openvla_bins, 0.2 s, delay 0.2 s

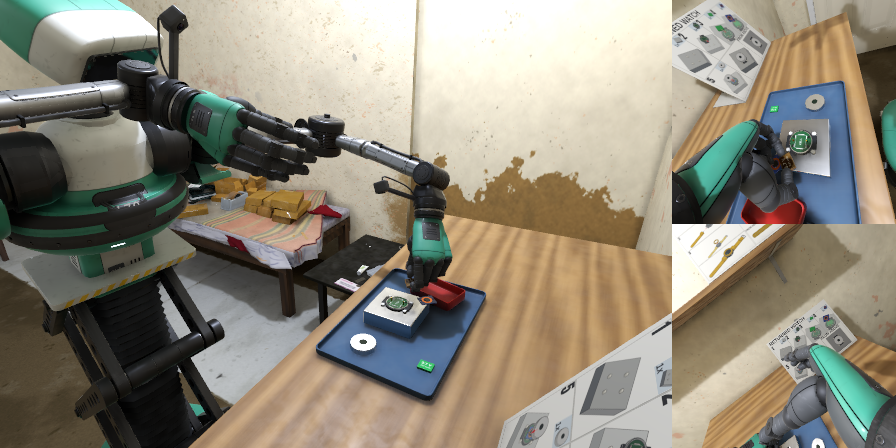R -54 -116 538, 88 17 44, 34 42 -84, 96, tips 15 -12 123, 21 106 124, 4 106 125, -13 107 122, -28 104 102. L 155 123 823, -13 87 48, -1 -48 88, 11, tips 18 -27 106, 18 -63 109, 6 -44 67, -10 -41 59, -22 -41 54. Base. Camera 502, -3 -92 -39

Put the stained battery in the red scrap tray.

128 128 128 128 128 128 255 128 128 128 128 128 128 128 128 128 128 128 128 128 128 128 139 129 139 133 79 110 21 128 128 128 128 128 128 128 128 128 128 128 128 128 128 128 128 128 128
